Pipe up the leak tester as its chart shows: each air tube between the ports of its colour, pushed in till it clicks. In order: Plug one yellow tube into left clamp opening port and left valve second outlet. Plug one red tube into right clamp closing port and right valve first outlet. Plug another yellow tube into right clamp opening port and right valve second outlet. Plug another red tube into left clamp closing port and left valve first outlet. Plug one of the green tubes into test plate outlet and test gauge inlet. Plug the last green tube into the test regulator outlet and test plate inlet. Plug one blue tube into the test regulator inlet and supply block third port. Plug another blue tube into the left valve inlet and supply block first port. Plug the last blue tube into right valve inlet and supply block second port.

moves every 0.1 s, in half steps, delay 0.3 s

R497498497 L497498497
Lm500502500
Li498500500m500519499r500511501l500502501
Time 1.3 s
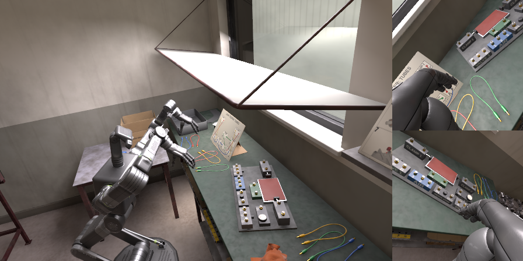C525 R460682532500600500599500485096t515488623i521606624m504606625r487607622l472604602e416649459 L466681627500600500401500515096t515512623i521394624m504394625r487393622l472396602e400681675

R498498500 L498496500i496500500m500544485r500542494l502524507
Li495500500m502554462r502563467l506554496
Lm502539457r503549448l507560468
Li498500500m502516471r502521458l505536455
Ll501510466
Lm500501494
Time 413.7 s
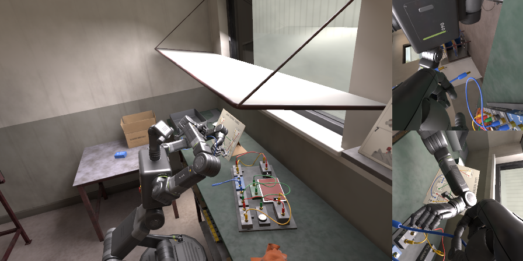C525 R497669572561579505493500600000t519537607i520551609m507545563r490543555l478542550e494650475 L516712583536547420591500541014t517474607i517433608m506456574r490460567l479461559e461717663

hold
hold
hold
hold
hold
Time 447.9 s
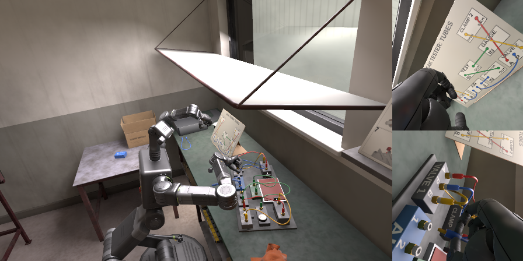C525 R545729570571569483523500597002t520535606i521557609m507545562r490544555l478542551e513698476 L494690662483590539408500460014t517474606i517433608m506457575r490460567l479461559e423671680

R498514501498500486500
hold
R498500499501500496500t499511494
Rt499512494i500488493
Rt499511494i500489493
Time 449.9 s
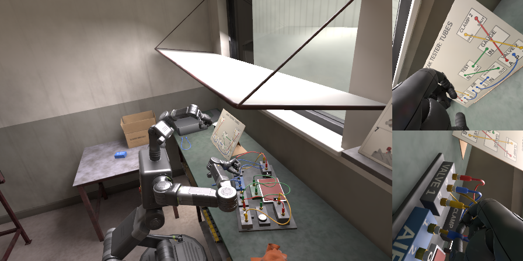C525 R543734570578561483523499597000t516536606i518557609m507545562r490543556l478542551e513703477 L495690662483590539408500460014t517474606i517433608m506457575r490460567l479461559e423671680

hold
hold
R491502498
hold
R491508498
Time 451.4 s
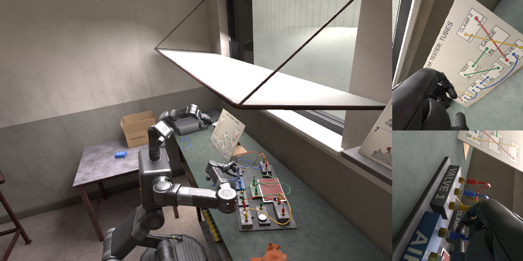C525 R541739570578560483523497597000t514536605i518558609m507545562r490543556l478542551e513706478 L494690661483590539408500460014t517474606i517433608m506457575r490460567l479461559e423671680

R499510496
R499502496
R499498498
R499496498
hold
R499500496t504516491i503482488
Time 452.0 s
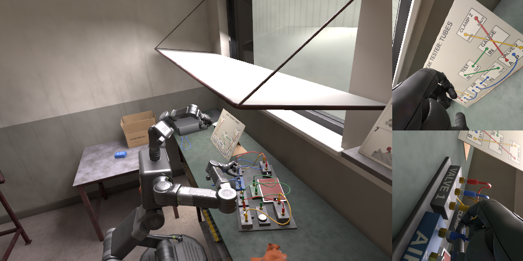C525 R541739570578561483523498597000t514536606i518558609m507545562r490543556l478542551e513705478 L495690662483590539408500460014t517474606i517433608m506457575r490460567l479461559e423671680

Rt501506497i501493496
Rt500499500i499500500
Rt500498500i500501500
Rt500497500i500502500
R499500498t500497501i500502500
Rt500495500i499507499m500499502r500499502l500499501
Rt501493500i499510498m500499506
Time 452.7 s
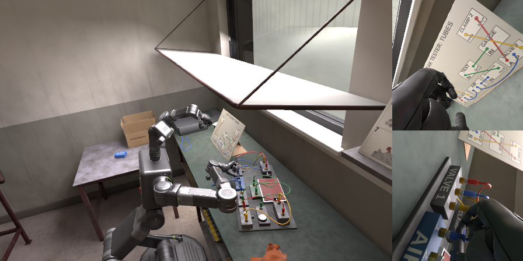C525 R541739570577561483523499597003t514534606i518559610m507545562r490543556l478542551e513705478 L494690662483590539408500460014t517474606i517433608m506457575r490460567l479461559e423671680

Rt502496500i499506498r500498506l501498505
Rm500500506r500499504l501499504
Rt502500500i500499500m499500506
Rt501500500m499500505r500500502l501499503
Rm500500503
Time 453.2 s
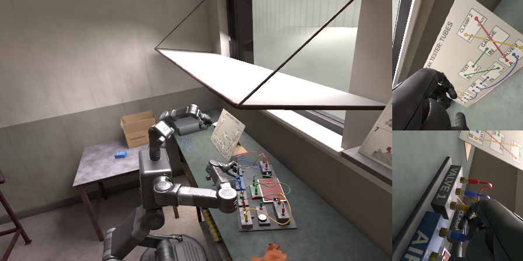C525 R541739570577561483523499597014t515527606i517568608m507544567r490541559l478540553e513705478 L495690661483590539408500460014t517474606i517433608m506457575r490460567l479461559e423671680

Rr500500502
Rm500500501r500500502l500500502
Rr500500502
Rr500500502 E506500
E526500
Rr500499502 E557500
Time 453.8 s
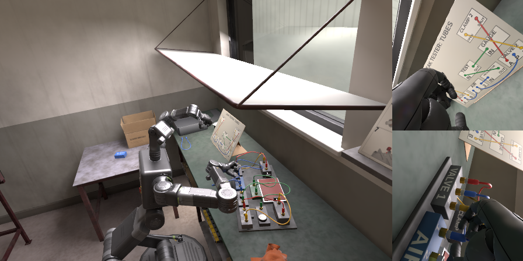C525 R541739570577561483523499597014t517527606i517567608m506544574r490541564l479539559e513705478 L495690661483590539408500460014t517474606i517433608m506457575r490460567l479461559e423671680

E590500
E620500
E641500
E651500
E650500
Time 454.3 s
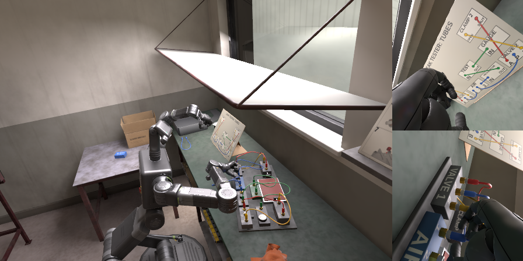C525 R541739570577561483523499597014t517527606i517567608m506544574r490540566l479539559e513705478 L495690661483590539408500460014t517474606i517433608m506457575r490460567l479461559e423671680

Rr499501500 E638500
E615500
E583500
E547500
hold
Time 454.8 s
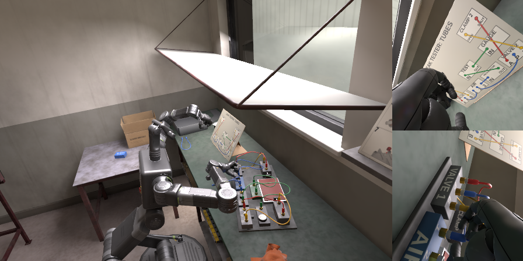C525 R541739570577561483523499597014t517527606i517567608m506544574r490540566l479539559e513705478 L495690662483590539408500460014t517474606i517433608m506457575r490460567l479461559e423671680

hold
hold
Rr501500500
hold
hold
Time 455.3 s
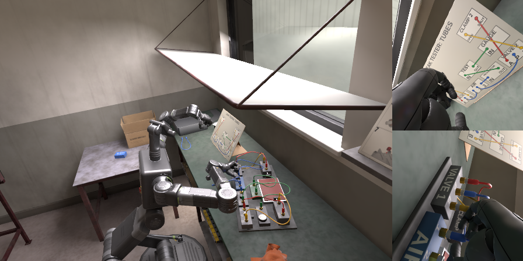C525 R541739570577561483523499597014t517527606i517567608m506544574r490540566l479539559e513705478 L495690662483590539408500460014t517474606i517433608m506457575r490460567l479461559e423671680

R487488495 L491506509497496495500
R473478492 L485516520491490491500
R455464488 L478526535485484486500
R441456485e501470502 L473534546481478484500
R429446482498500504500 L467542555476472480500
R422440479493500507500 L465546561471466476500
R426440478489498515500 L466548566467462474500
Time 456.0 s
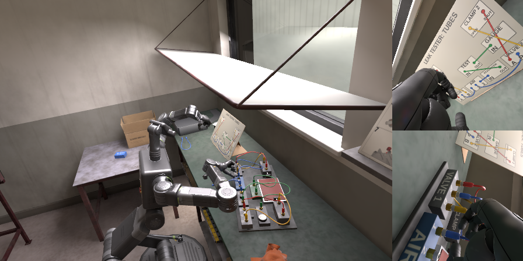C525 R534733568577561483522499597014t517527606i517567608m506544574r491540566l479539559e513702478 L491696668487595530413503451014t517474606i517433608m506457575r490460567l479461559e416678684

R444444476483498521500 L465548566467460474500
R478446462477498526500 L467548565466458475500
R513446445473498528500 L469546563467458477500
R542442427473500531500 L470544562466456480500
R558438415471502532500 L470542562467454481500
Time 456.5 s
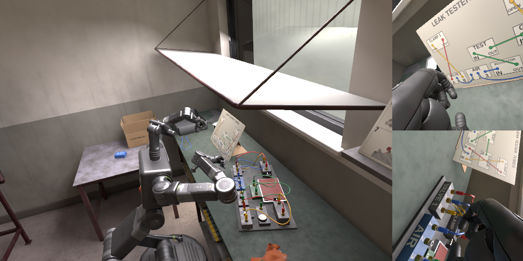C525 R519720563569568477520512597014t517527606i517567608m506544574r491540566l479539559e513690479 L484708683503600501434502425014t517474606i517433608m506457575r490460567l479461559e397692687

R566436410472508530500 L472540561467452484500
R571438409474514526500e482466474 L472540561468452486500
R577442407477526519500e484464484 L473540563470450489500
R578446406481536511500e486464490 L473540563470448492500e481512494
R578452409487546502500e482460488 L478538562472448495500e492508496
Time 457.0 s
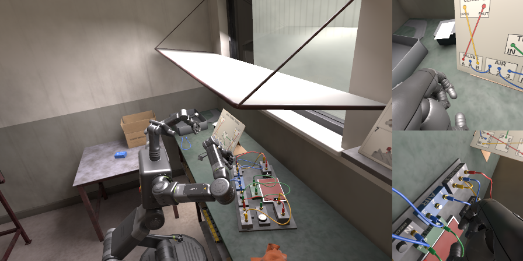C525 R532705542549576458517539590014t517527606i517567608m506544574r491540566l479539559e508682468 L478719698523595477468485407014t517474606i517433608m506457575r490460567l479461559e385700685

R578460413495552493500e484466487 L479536561474446498500e503506500
R574468421504554488500e488478489 L482530561478446501500
R567482428509554484500e494498487 L484528560481444504500
R559492434513554484500e495506486 L486526561483444507500
R551498433516554481500e492508479 L488526560485442510500
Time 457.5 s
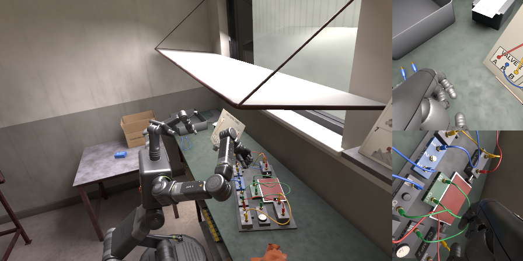C525 R549695521529573438544547576014t517527606i517567608m506544574r491540566l479539559e504675465 L473728712538587470506465407014t517474606i517433608m506457575r490460567l479461559e382701685

R534496430519552482500e483508465 L488524560490442514500
R516484422522550479500 L488518560494442516500
R500480417525548480500 L483520556497444517500
R492472413527546479500 L480516555501442519500e555478505
R486474417526542482500 L476516553505442521500e558478503
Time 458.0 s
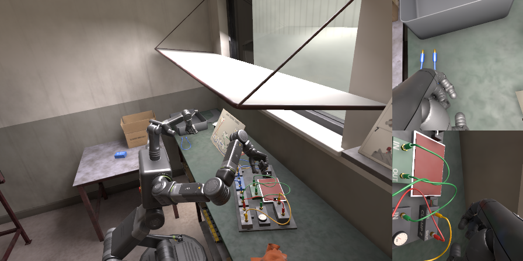C525 R561693503509580441582528550014t517527606i517567608m506544574r491540566l479539559e501676457 L470736730544588480555457429014t517474606i517433608m506457575r490460567l479461559e393698687

R483476424525536483500 L474514550508444521500e563478502
R483478434520528486500 L466512546509446523500
R484478443516522489500 L460504540513448522500
R486484456513516491500 L451500532517448525500
R488488465510512493500 L446498523518448526500
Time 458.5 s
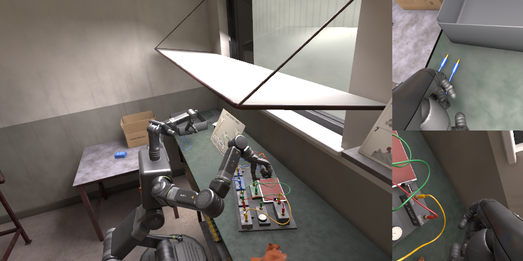C525 R558688484505590457597506523014t517527606i517567608m506544574r491540566l479539559e491679444 L464741744532595503589471464014t517474606i517433608m506457575r490460567l479461559e407693687

R492494481 L447504515519452523500
R496496491 L456512511519460521500
R499498498 L469520507517468517500
L481524504513474515500
L488522501510480510500
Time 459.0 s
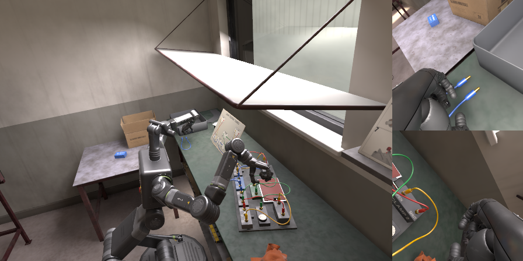C525 R556685478506593463599500514014t517527606i517567608m506544574r491540566l479539559e488681439 L451742751507596526600492501014t517474606i517433608m506457575r490460567l479461559e415694687

L494516499507488507500
L499508498505494504500
hold
hold
hold
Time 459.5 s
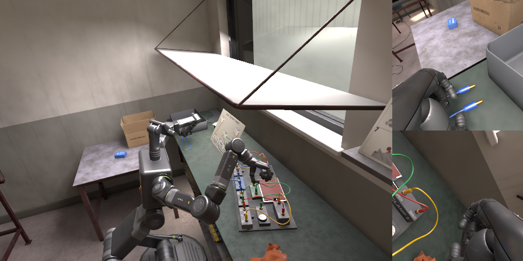C525 R556685478505593463599500514014t517527606i517567608m506544574r491540566l479539559e488681439 L448748753494594534599500516014t517474606i517433608m506457575r490460567l479461559e420696686

L497500502
L494506509500498500500
L494514512
L495520511500498500500
L496524508
L496524505500498500500
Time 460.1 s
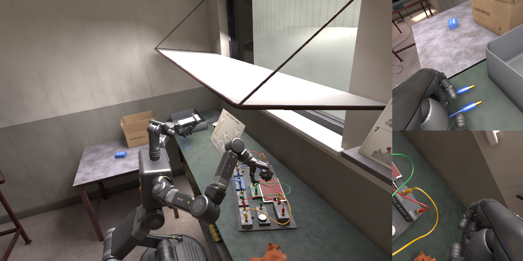C525 R556685478505593463599500514014t517527606i517567608m506544574r491540566l479539559e488681439 L447749754494594534599500517014t517474606i517433608m506457575r490460567l479461559e422697686

L497520502
L498516501
L499512498
L499508498
L502504499
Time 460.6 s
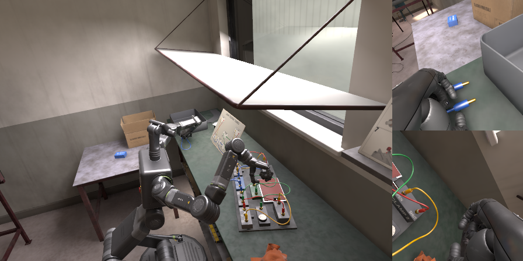C525 R556685478505593463599500514014t517527606i517567608m506544574r491540566l479539559e488681439 L447755756493594534598501518014t517474606i517433608m506457575r490460567l479461559e425700685

L504502499
L509502499
L509502499t500498501i500503500
Lt500496500i500505500
L502502499
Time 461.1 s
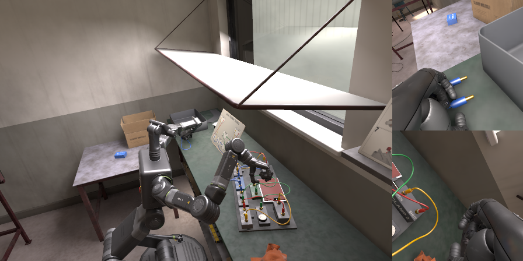C525 R556685478505593463599500514014t517527606i517567608m506544574r491540566l479539559e488681439 L447757756493594534598501518014t517474606i517433608m506457575r490460567l479461559e427701685

Lt500497500i501505500
Li501505500
L499504498i501505500
Lt499497500i500505500
L497504500t499497501i500504501
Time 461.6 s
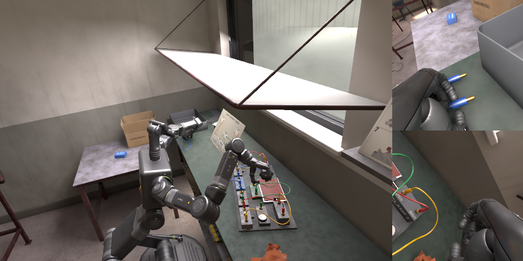C525 R556685477505593463599500514014t517527606i517567608m506544574r491540566l479539559e488681439 L448758756493594534598501518007t518469606i518438608m506457575r490460567l479461559e429702684

Lt499500500i499500500
L498506501t500493497i501506496m500500498r500500498l500500499
Lt501485492i503513491m500500497r500500497l500500497
L497498500t502480489i504518488m500500497r500500497
L496486498i504517489m500500497r500500497l501500497
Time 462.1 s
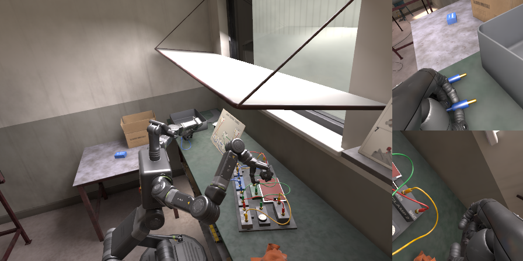C525 R556685477505593463599500514014t517527606i517567608m506544574r491540566l479539559e488681439 L448758756493594534598501518003t518468606i518443608m506457575r490460567l479461559e429702684

L494476499t502480489i504519489m500500497r500500497
L497468500t501484492i503516492m500500497r500500497l501499498e497482500
L499464498t501489494i503512494m500500497r500500497l500500498e499478498
L500462497t501492495i502509495m500500497r500500497l500500498
L500472497m500500497l500500498
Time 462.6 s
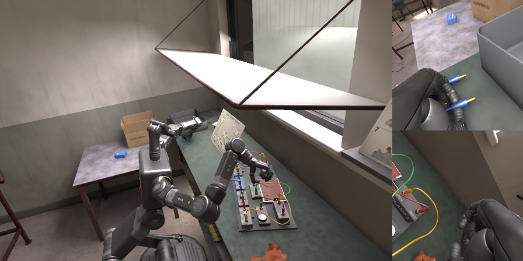C525 R556685478505593463599500514014t517527606i517567608m506544574r491540566l479539559e488681439 L448756756493594533598501518000t518465605i519444607m506457570r490460562l479461555e428701684

Lt500491495m500500497r500499498l500499498
hold
Lm500499498r500499498l500499499
hold
hold
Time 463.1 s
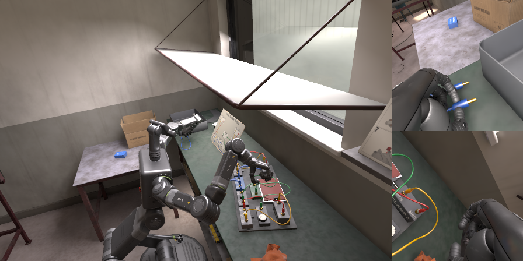C525 R556685478505593463599500514014t517527606i517567608m506544574r491540566l479539559e488681439 L449750756493594534598501518000t519466606i520444608m506457565r490460558l479460552e428697684

L498486497498504497500t501491495m500499499r499498499l500499500
L497474495495510493500
L494458492490518490500
L493448490487526485500
L493434490485534482500
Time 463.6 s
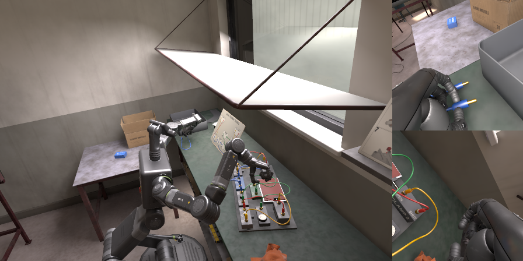C525 R556685478505593463599500514014t517527606i517567608m506544574r491540566l479539559e488681439 L449748756496595532599499515001t518466606i520444608m506455563r490458556l478458551e425696685

L495426489482540478500
L496422488482546478500
L496422488483550475500r500499500
L496426488486552476500t502490495i501510494
L496426488488554476500t502491495i500509494
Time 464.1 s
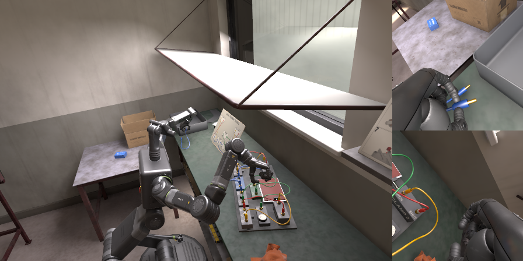C525 R556685478505593463599500514014t517527606i517567608m506544574r491540566l479539559e488681439 L448732753519597517598484486001t518466606i520444608m506455562r490458556l478458551e408691687

L499430488493556476500
L501432487496554476500
L501432487498556477500
L502432486499556478500
L501436484504556478500
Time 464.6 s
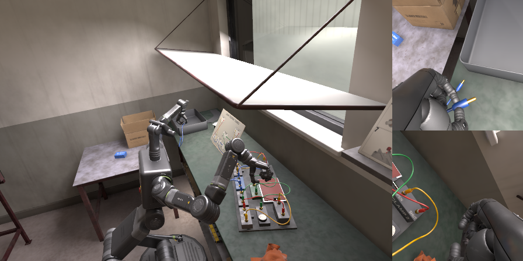C525 R556685478505593463599500514014t517527606i517567608m506544574r491540566l479539559e488681440 L449715750541591494576462448001t519466606i519444607m506455562r490457556l478458551e398691687

L504438485507554478500
L506436484509556479500
L507436483513554481500
L506436481518554480500
L508438480521552481500
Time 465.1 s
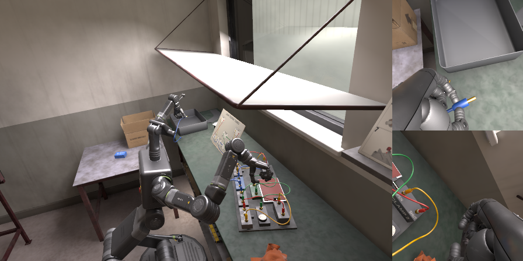C525 R556685478505593463599500514014t517527606i517567608m506544574r491540566l479539559e488681440 L451699746549583474536454419001t519466606i519444607m506455562r490457556l478458551e394691686

L508438480522552482500
L511438478526552484500
L513438476528550485500
L512438475531550485500
L513438474535548488500
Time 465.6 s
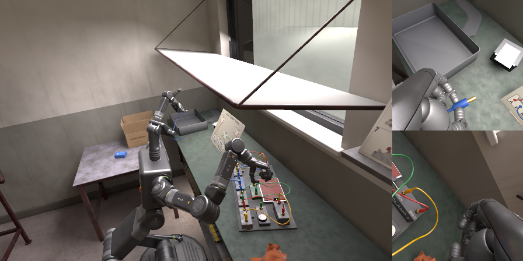C525 R556685478505593463599500514014t517527606i517567608m506544574r491540566l479539559e488681440 L453684741548581466488468406001t519466606i519444607m506455562r490457556l478458551e393690686

L514440471538546488500
L515440470539544490500
L517442469540542491500
L520442466543540492500
L521444463544538493500
